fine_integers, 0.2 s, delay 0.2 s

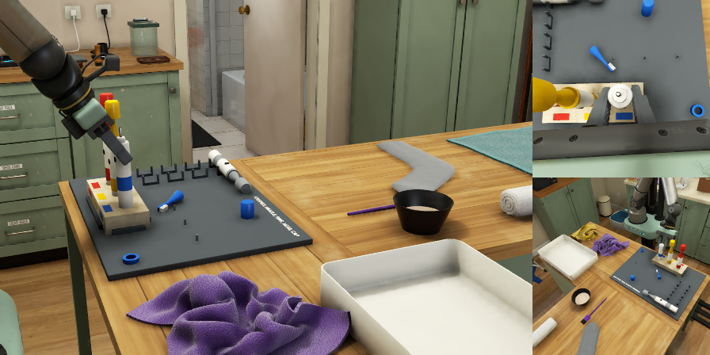R 351 408 145, 54 3 -84, 6 -100 0, 26. Base. Camera 142 -773 524, 36 87 -34, 92 -38 0
35100,40826,14550,-29956,-859,-8894,2601,0,0,0

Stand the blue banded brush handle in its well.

35100,40825,12457,-29958,-849,-8890,20,3,15,0
